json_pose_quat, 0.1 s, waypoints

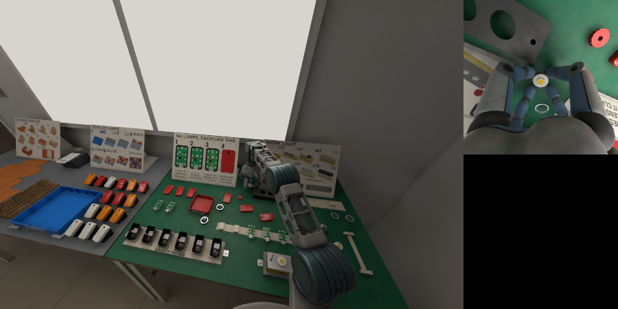R 716 171 20, 0 0 -100, 36 93 0, 39, tips 0 -29 158, 29 0 157, 0 29 157, -28 0 157. Base. Camera 27 177 712, 81 13 -57, 15 -99 0
{"arm": {"position": [0.716, 0.171, 0.020], "rotation": [0.001, 0.183, 0.983, 0.000], "gripper": 0.039, "thumb": [0.000, -0.029, 0.158], "index": [0.029, 0.000, 0.157], "middle": [0.000, 0.029, 0.157], "ring": [-0.028, 0.000, 0.157]}, "base": [0.000, 0.000, 0.000]}

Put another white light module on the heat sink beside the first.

{"arm": {"position": [0.716, 0.171, 0.021], "rotation": [-0.001, 0.185, 0.983, -0.001], "gripper": 0.029, "thumb": [0.000, -0.024, 0.157], "index": [0.025, 0.000, 0.157], "middle": [0.000, 0.025, 0.157], "ring": [-0.024, 0.000, 0.157]}, "base": [0.000, 0.000, 0.001]}
